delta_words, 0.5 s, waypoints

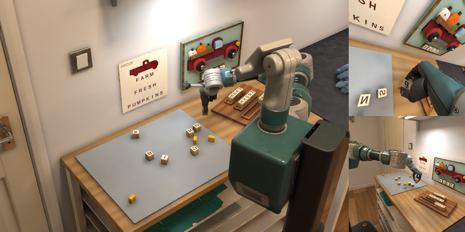R 130 1123 1556, 2 100 -5, -8 5 100, 12, tips 15 27 124, 15 63 126, 6 45 62, -10 42 56, -22 42 51. Base. Camera 1220, 0 60 80, 100 0 0

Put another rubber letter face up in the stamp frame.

R right 188 away 94 tipnear 2 ccw 35 tipright 1 close 12t501515496i502484495m500500500r500500500l501499500 B500500500
